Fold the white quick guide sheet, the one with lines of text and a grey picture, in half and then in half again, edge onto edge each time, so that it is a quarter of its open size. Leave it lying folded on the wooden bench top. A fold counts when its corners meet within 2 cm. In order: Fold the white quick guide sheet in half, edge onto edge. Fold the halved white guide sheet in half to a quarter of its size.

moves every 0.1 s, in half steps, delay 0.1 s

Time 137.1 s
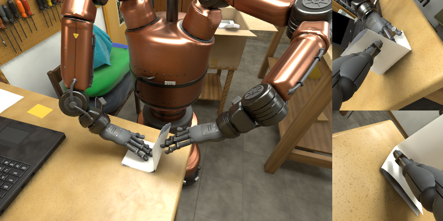C543 R474633345507600497595492470025t547587562i521620582m503631583r485621583e454529397 L519613333493600500600507496024t547413563i522383586m503371585r486383586e594543384

L435502514500508494500e456494472
L446514511499508496500
L460524509
R499504502 L471526506500502500500
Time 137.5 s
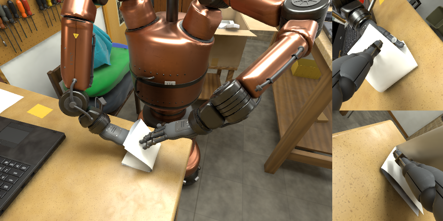C543 R474633345507600497595492470025t547587562i521620582m504631583r485621583e454529397 L507615336497600500600503491023t547413563i522383586m503371585r486383586e586543379

R498494499 L486518504
R494484500 L495508503
R472484508 L495504503
R447488517 L493508502
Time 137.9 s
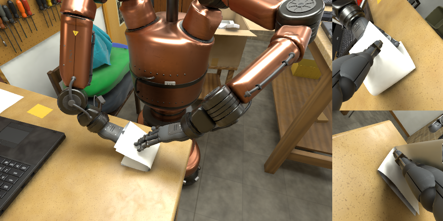C543 R471631345506600498595494470023t547587562i521617586m504629585r486618586e454527398 L505618336496600501599504490024t547413563i522383586m503371585r486383586e585545378

R425494525 L491516503
R414498528 L491522503
R408498528 L491524503
R410496529 L491524503
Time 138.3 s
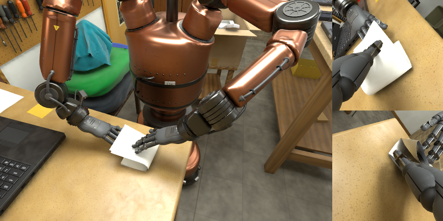C543 R453630351505600498595494470023t547587562i521617586m504629585r486618586e444526400 L503622337496600501599504490024t547413563i522383586m503371585r486383586e583547378

R421486526 L491524503
R439476521 L493520502
R465482512 L497512503
hold
